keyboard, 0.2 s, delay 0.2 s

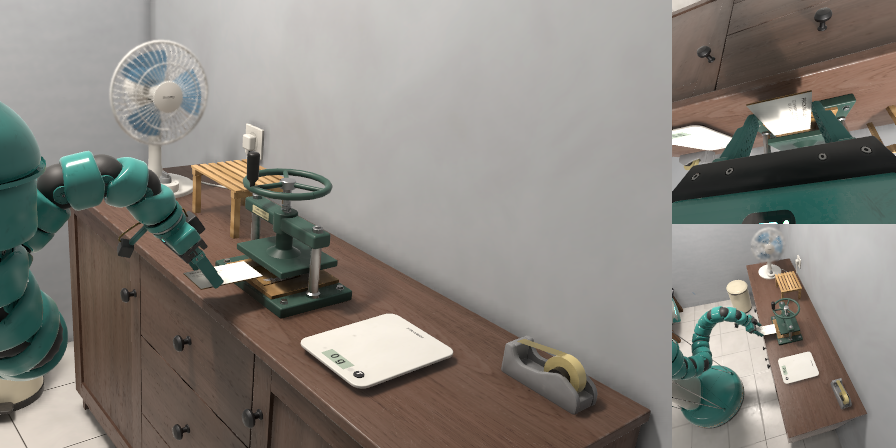R -193 563 1221, 47 82 32, -58 1 82, 75. Camera 1375, 3 35 94, 100 -8 0

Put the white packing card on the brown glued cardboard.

> a1 f1 x10
